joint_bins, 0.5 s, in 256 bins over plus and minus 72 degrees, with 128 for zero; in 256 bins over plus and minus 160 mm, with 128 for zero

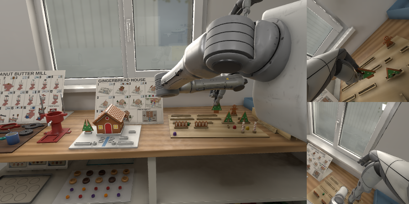R joints 97 57 -41 109 -103 93 -106, 539 -56 1395, 17 28 -94, 98 4 19, 104, tips 9 -10 133, 25 112 135, 7 113 135, -11 113 131. L joints 64 24 -74 109 24 -97 80, 622 -29 982, 10 17 -98, -99 12 -8, 0, tips 17 -41 134, 19 -58 136, 7 -48 68, -11 -45 61. Torso joints 788. Base. Camera -309 477 1281, 95 -15 -27, -16 -99 -2

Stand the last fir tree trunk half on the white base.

128 128 128 128 128 128 128 255 128 128 128 128 128 128 128 128 128 128 128 128 118 157 131 150 126 133 122 1 128 128 128 128 128 128 128 128 128 128 128 128 128 128 128 128
